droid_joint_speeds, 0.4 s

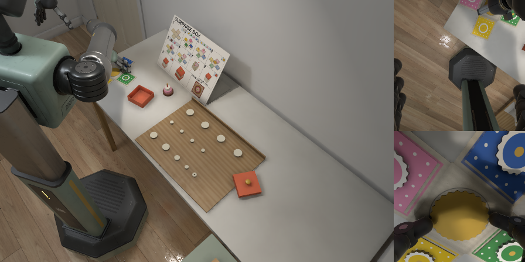R joints 80 -18 -129 37 -59 21 -143, 590 59 11, 0 -1 -100, 45 -89 1, 63, tips 0 -39 136, 23 92 138, 0 41 139, -23 91 139. L joints 131 39 -108 118 -84 32 -105, 448 184 396, 0 0 -100, 0 -100 0, 126, tips 0 76 145, 23 -74 147, 0 -74 147, -23 -74 147. Torso joints 807. Base. Camera -494 -779 1252, 55 17 -82, 31 -95 1

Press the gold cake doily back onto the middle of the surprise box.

[0.06, 0.04, 0.05, 0.10, -0.03, -0.02, 0.02, 0.47, 0.000, 0.012, 0.000, 0.000, 0.015, -0.013, 0.000, -0.001, 0.007, 0.000, 0.012, -0.011, 0.00, 0.00, 0.00, 0.00, 0.00, 0.00, 0.00, 0.00, 0.000, 0.000, 0.000, 0.000, 0.000, 0.000, 0.000, 0.000, 0.000, 0.000, 0.000, 0.000, 0.000, 0.000, 0.000, 0.000]
